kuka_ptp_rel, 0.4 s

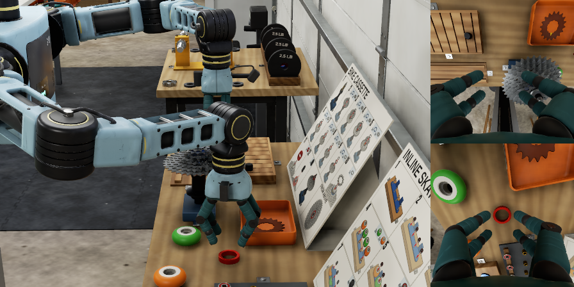R joints 77 53 -85 93 -98 85 -129, 505 -260 53, 0 0 -100, 98 -18 0, 36, tips 19 -26 130, 19 26 130, -19 27 130, -19 -26 131. L joints 96 18 -89 85 -85 93 -23, 484 21 170, 0 0 -100, -1 -100 0, 54, tips 19 35 118, 19 -35 118, -19 -36 118, -19 36 118. Torso joints 705. Base. Camera 502 -1459 682, -1 94 -35, 100 1 -2

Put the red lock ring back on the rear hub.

R: GRIP(36.7)
R: SET_thumb({thumb_x 0.0, thumb_y -4.1, thumb_z 1.4})
R: SET_index({index_x 0.0, index_y 6.4, index_z 1.5})
R: SET_middle({middle_x 0.0, middle_y 5.4, middle_z 1.5})
R: SET_ring({ring_x 0.0, ring_y -6.8, ring_z 1.5})
L: PTP_REL {A1 -4.78, A2 7.16, A3 -2.73, A4 -3.20, A5 -3.93, A6 -4.73, A7 -10.47}
L: GRIP(54.3)
